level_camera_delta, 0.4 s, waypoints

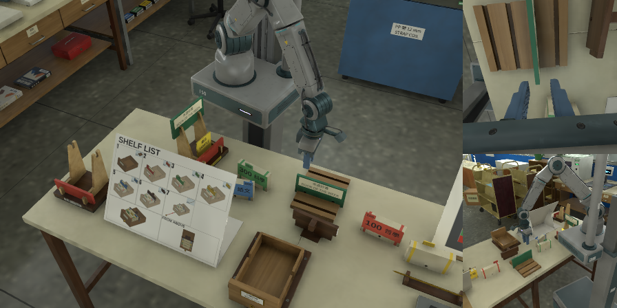R 230 998 1008, 0 100 1, -44 1 -90, 28. Base. Camera 1930, -1 69 72, 100 2 0

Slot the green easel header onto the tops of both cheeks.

R527590495500501500500 B500500500
